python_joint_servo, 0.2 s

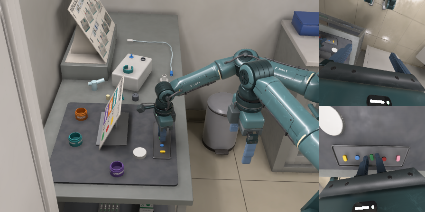R joints 90 46 -115 56 -76 69 0, 564 -416 907, 0 0 -100, 15 -99 0, 21. L joints 122 7 -93 79 -59 97 -107, 416 -31 1226, 0 0 -100, 0 100 0, 110. Torso joints 448. Base. Camera 723 654 1880, -11 -79 -61, -99 10 4
right.servo_j([1.570, 0.794, -2.002, 0.984, -1.325, 1.212, -0.007])
right.gripper.move(0.021)
left.servo_j([2.127, 0.126, -1.614, 1.381, -1.032, 1.698, -1.863])
left.gripper.move(0.110)
torso.move(0.448)
base.move(0.000, 0.000, 0.000)

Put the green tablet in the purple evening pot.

right.gripper.move(0.008)
